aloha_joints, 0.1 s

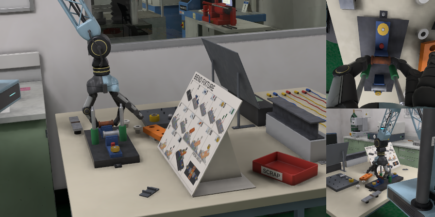R joints -2 25 6 128 -5 28 -9, 556 64 85, 0 0 -100, 93 37 0, 51, tips 0 -38 176, 30 125 157, 0 36 178, -30 124 157. Torso joints 474. Base. Camera 1009 -1709 642, -13 95 -27, 99 12 -4
[-0.031, 0.430, 0.109, 2.231, -0.094, 0.481, -0.164, 0.33, 0.000, -0.038, 0.176, 0.030, 0.125, 0.157, 0.000, 0.036, 0.178, -0.030, 0.124, 0.157, 0.474, 0.000, 0.000, 0.000]

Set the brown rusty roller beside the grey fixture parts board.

[-0.032, 0.431, 0.109, 2.231, -0.094, 0.481, -0.164, 0.22, 0.000, -0.024, 0.173, 0.030, 0.118, 0.163, 0.000, 0.014, 0.172, -0.030, 0.117, 0.163, 0.474, 0.000, 0.000, 0.000]
